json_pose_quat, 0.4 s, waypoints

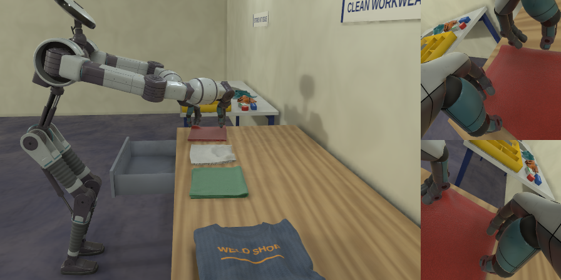R 899 73 871, -1 4 -100, 12 99 4, 42, tips 22 27 153, 30 90 154, 5 89 154. L 729 92 872, 1 4 -100, -63 -78 -4, 42, tips 22 -27 153, 30 -90 154, 6 -89 154. Base. Camera 650 -2081 1417, 8 95 -29, 100 -9 0
{"right": {"position": [0.899, 0.073, 0.871], "rotation": [0.005, -0.061, -0.998, -0.018], "gripper": 0.042, "thumb": [0.022, 0.027, 0.153], "index": [0.030, 0.090, 0.154], "middle": [0.005, 0.089, 0.154]}, "left": {"position": [0.729, 0.092, 0.872], "rotation": [0.019, -0.943, 0.332, -0.001], "gripper": 0.042, "thumb": [0.022, -0.027, 0.153], "index": [0.030, -0.090, 0.154], "middle": [0.006, -0.089, 0.154]}, "base": [0.000, 0.000, 0.000]}

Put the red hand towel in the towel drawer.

{"right": {"position": [0.897, 0.073, 0.829], "rotation": [0.004, -0.061, -0.998, -0.018], "gripper": 0.043, "thumb": [0.022, 0.026, 0.153], "middle": [0.005, 0.088, 0.154]}, "left": {"position": [0.736, 0.088, 0.830], "rotation": [0.019, -0.943, 0.332, -0.002]}}
